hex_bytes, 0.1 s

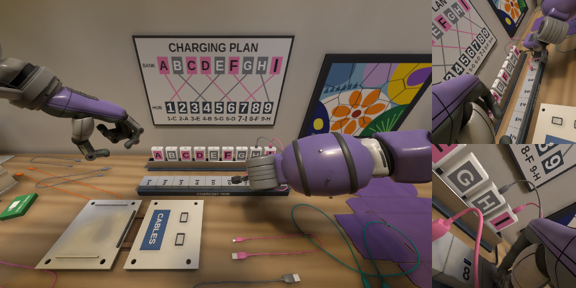R 212 384 385, 47 87 14, 27 -29 92, 0, tips 9 41 123, 16 55 126, 6 45 63, -10 43 56. L -202 189 260, 0 100 0, -72 1 -70, 15, tips 17 -26 106, 17 -68 107, 6 -43 74, -10 -40 66. Base. Head 0 33. Camera 442, 0 54 84, 100 0 0

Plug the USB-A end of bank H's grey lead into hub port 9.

80F7F680A7F37E087BFFF800800800800800800800800800800800800800800800800800800D8D800800800800800800800800800800800800800800800800800
